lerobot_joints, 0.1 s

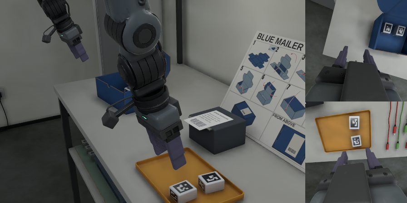R joints 16 93 -91 106 0 -12 87, 189 -534 123, 26 1 -97, 6 -100 0, 58. L joints 39 64 -112 128 5 -66 102, 242 245 149, 37 5 -93, 13 -99 0, 50. Torso joints 599. Base. Camera -127 -1113 511, 41 83 -38, 89 -46 -4
{"right_j1.pos": 16.0, "right_j2.pos": 93.3, "right_j3.pos": -90.9, "right_j4.pos": 106.2, "right_j5.pos": -0.2, "right_j6.pos": -12.1, "right_j7.pos": 86.9, "right_grip.pos": 62, "left_j1.pos": 39.4, "left_j2.pos": 64.1, "left_j3.pos": -112.2, "left_j4.pos": 128.4, "left_j5.pos": 5.3, "left_j6.pos": -65.6, "left_j7.pos": 101.6, "left_grip.pos": 54, "t1.pos": 599.4, "forward.pos": 0.0, "left.pos": 0.0, "turn_left.pos": 0.0}

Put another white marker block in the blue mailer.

{"right_j1.pos": 15.4, "right_j2.pos": 86.6, "right_j3.pos": -90.8, "right_j4.pos": 99.0, "right_j5.pos": 0.3, "right_j6.pos": -12.0, "right_j7.pos": 88.4, "right_grip.pos": 68, "left_j1.pos": 39.4, "left_j2.pos": 64.2, "left_j3.pos": -112.2, "left_j4.pos": 128.4, "left_j5.pos": 5.3, "left_j6.pos": -65.6, "left_j7.pos": 101.6, "left_grip.pos": 54, "t1.pos": 599.3, "forward.pos": 0.0, "left.pos": 0.0, "turn_left.pos": 0.0}
